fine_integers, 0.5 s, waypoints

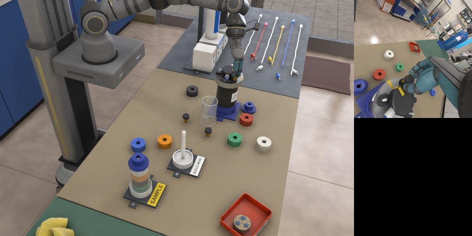R 629 -21 201, -1 0 -100, 31 -95 -1, 26, tips 12 20 104, 18 59 105, 3 58 105. Base. Camera 783 -994 830, -27 70 -66, 93 37 1
62878,-2141,20141,-30979,-4885,74,2561,1220,2030,10419,1792,5913,10542,307,5789,10516,0,0,0

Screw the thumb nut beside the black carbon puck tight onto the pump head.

62618,-2273,19920,-23906,-20186,29,3176,1228,1745,10420,1792,6113,10542,309,6161,10510,-5,10,-1
